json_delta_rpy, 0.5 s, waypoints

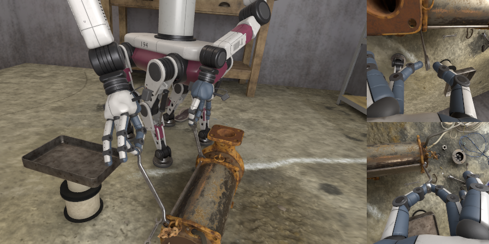R 432 -516 348, 51 -1 -86, 29 -94 19, 0, tips 0 -5 142, 23 78 145, 0 5 146, -23 78 145. L 361 -212 316, -1 -28 -96, 33 -91 26, 20, tips 0 20 145, 23 -102 129, 0 -18 147, -23 -101 131. Camera 851 -818 660, -61 68 -41, 72 69 7

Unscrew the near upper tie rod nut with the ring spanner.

{"right": {"position": {"x": 0.9, "y": 0.6, "z": -3.3}, "rotation": {"roll": 0.2, "pitch": 0.6, "yaw": 0.1}, "thumb": {"thumb_x": 0.0, "thumb_y": 25.5, "thumb_z": -16.6}, "index": {"index_x": 0.0, "index_y": -0.1, "index_z": 0.1}, "middle": {"middle_x": 0.0, "middle_y": -41.1, "middle_z": -34.1}, "ring": {"ring_x": 0.0, "ring_y": 0.3, "ring_z": 0.3}}, "left": {"position": {"x": 5.2, "y": 5.1, "z": -16.7}, "thumb": {"thumb_x": 0.0, "thumb_y": 0.2, "thumb_z": 0.0}, "index": {"index_x": 0.0, "index_y": -0.1, "index_z": -0.1}, "middle": {"middle_x": 0.0, "middle_y": 0.2, "middle_z": 0.0}, "ring": {"ring_x": 0.0, "ring_y": -1.6, "ring_z": -1.5}}}
